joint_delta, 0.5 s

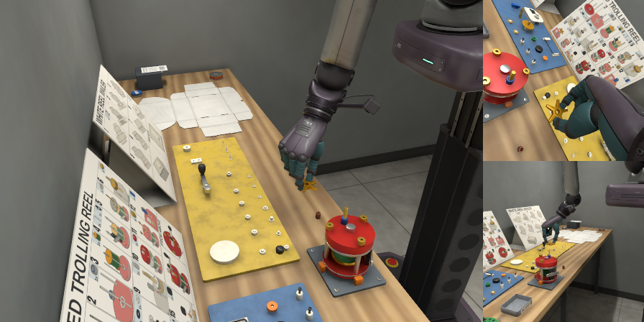R joints -33 63 -22 125 -34 -51 21, 411 131 144, 0 0 -100, 77 64 0, 8, tips 16 29 124, 16 60 126, 7 45 63, -11 43 56, -22 41 51. Torso joints 886. Base. Camera 629 773 614, -11 -84 -53, -99 15 -3

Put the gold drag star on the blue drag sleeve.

R343456562537692564485492t500506498i500494498m500500503r500499502l501499502
